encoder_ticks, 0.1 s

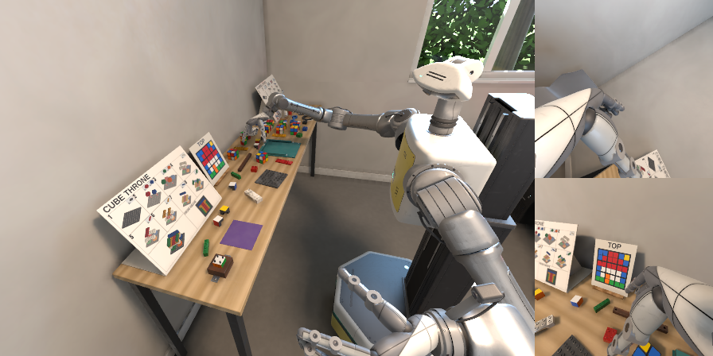R joints 55 53 -29 87 79 -67 37, 770 -261 167, -7 53 -85, 99 12 0, 66, tips 9 -5 134, 16 106 136, 7 47 81, -10 43 72. L joints -37 37 79 128 -93 48 -94, 299 579 328, 93 -36 5, -36 -92 12, 104, tips 9 10 133, 25 -112 135, 6 -113 135, -11 -113 131. Torso joints 547. Base. Camera 300 795 711, 30 -77 -56, -95 -32 -7
2676,2653,1722,3039,2945,1286,2470,66,9,-5,134,16,106,136,7,47,81,-10,43,72,1628,2467,2948,3503,991,2596,975,104,9,10,133,25,-112,135,6,-113,135,-11,-113,131,547,0,0,2048

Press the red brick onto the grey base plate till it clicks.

2647,2645,1720,3029,2938,1311,2446,53,11,5,134,17,97,136,6,47,80,-10,43,72,1628,2468,2948,3503,991,2596,976,104,9,10,133,25,-112,135,6,-113,135,-11,-113,131,547,0,0,2048
